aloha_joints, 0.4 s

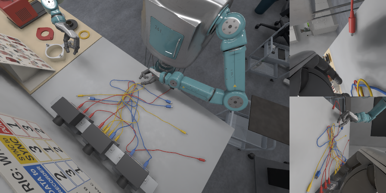R joints 99 82 -105 93 146 -54 -141, 497 -368 179, 65 24 -72, -35 94 0, 12, tips 16 28 124, 15 66 125, 7 43 74. L joints 48 49 -90 128 23 -18 -50, 335 6 59, 68 -48 -55, 57 82 0, 12, tips 15 -28 124, 16 -66 125, 7 -43 74. Torso joints 265. Base. Camera 658 249 809, -31 -20 -93, -62 78 4
[0.841, 0.850, -1.566, 2.227, 0.396, -0.316, -0.869, 0.12, 0.015, -0.028, 0.124, 0.016, -0.066, 0.125, 0.007, -0.043, 0.074, 1.727, 1.426, -1.834, 1.627, 2.557, -0.939, -2.468, 0.12, 0.016, 0.028, 0.124, 0.015, 0.066, 0.125, 0.007, 0.043, 0.074, 0.265, 0.000, 0.000, 0.000]

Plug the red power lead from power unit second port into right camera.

[0.790, 0.959, -1.561, 2.363, 0.347, -0.333, -0.871, 0.12, 0.015, -0.027, 0.124, 0.015, -0.067, 0.125, 0.007, -0.043, 0.074, 1.828, 1.571, -1.742, 1.947, 2.277, -0.789, -1.999, 0.12, 0.015, 0.028, 0.124, 0.015, 0.065, 0.125, 0.007, 0.043, 0.074, 0.265, 0.000, 0.000, 0.000]
